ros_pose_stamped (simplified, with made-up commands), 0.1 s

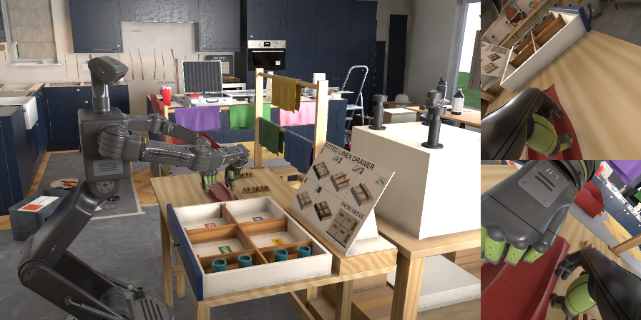R 582 62 31, 0 1 -100, 7 100 1, 31, tips 15 24 124, 24 70 125, 6 70 125, -10 40 66, -21 39 59. L 459 72 30, 0 -2 -100, 6 100 -2, 17, tips 15 -24 124, 15 -69 125, 6 -43 75, -10 -40 66, -22 -40 59. Base. Camera -87 -1713 717, 36 89 -28, 93 -37 0
right_pose: {position: {x: 0.5816, y: 0.0619, z: 0.0310}, orientation: {x: 0.035, y: 0.999, z: 0.007, w: 0.001}}
right_gripper: {position: 0.0313}
right_thumb: {thumb_x: 0.0149, thumb_y: 0.0235, thumb_z: 0.1244}
right_index: {index_x: 0.0241, index_y: 0.0697, index_z: 0.1253}
right_middle: {middle_x: 0.0061, middle_y: 0.0700, middle_z: 0.1254}
right_ring: {ring_x: -0.0099, ring_y: 0.0405, ring_z: 0.0658}
right_little: {little_x: -0.0213, little_y: 0.0390, little_z: 0.0593}
left_pose: {position: {x: 0.4594, y: 0.0722, z: 0.0302}, orientation: {x: -0.030, y: -0.999, z: 0.009, w: 0.001}}
left_gripper: {position: 0.0171}
left_thumb: {thumb_x: 0.0152, thumb_y: -0.0243, thumb_z: 0.1240}
left_index: {index_x: 0.0152, index_y: -0.0694, index_z: 0.1252}
left_middle: {middle_x: 0.0061, middle_y: -0.0434, middle_z: 0.0745}
left_ring: {ring_x: -0.0096, ring_y: -0.0402, ring_z: 0.0662}
left_little: {little_x: -0.0217, little_y: -0.0395, little_z: 0.0591}
base: {forward: 0.0000, left: 0.0000, turn_left: 0.000}

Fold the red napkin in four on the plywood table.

right_pose: {position: {x: 0.5826, y: 0.0623, z: 0.0204}, orientation: {x: 0.035, y: 0.999, z: 0.007, w: 0.001}}
right_gripper: {position: 0.0318}
right_thumb: {thumb_x: 0.0149, thumb_y: 0.0232, thumb_z: 0.1247}
right_index: {index_x: 0.0241, index_y: 0.0699, index_z: 0.1253}
right_middle: {middle_x: 0.0061, middle_y: 0.0709, middle_z: 0.1258}
right_ring: {ring_x: -0.0100, ring_y: 0.0407, ring_z: 0.0656}
right_little: {little_x: -0.0209, little_y: 0.0392, little_z: 0.0594}
left_pose: {position: {x: 0.4595, y: 0.0730, z: 0.0207}, orientation: {x: -0.030, y: -0.999, z: 0.011, w: -0.002}}
left_gripper: {position: 0.0175}
left_thumb: {thumb_x: 0.0152, thumb_y: -0.0242, thumb_z: 0.1240}
left_index: {index_x: 0.0157, index_y: -0.0696, index_z: 0.1248}
left_middle: {middle_x: 0.0061, middle_y: -0.0434, middle_z: 0.0746}
left_ring: {ring_x: -0.0097, ring_y: -0.0403, ring_z: 0.0663}
left_little: {little_x: -0.0214, little_y: -0.0394, little_z: 0.0583}
base: {forward: 0.0001, left: 0.0000, turn_left: 0.000}
